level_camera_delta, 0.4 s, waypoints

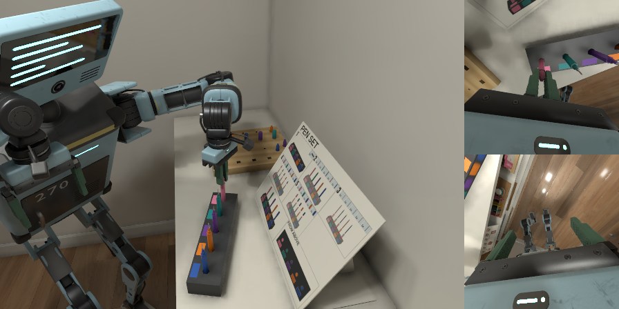R -386 424 487, 0 100 0, -62 0 -79, 110. L -52 560 736, 0 100 0, -53 -1 -85, 12. Base. Camera 1489, -2 54 84, 100 4 0

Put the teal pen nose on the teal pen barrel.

L500499500500497500516
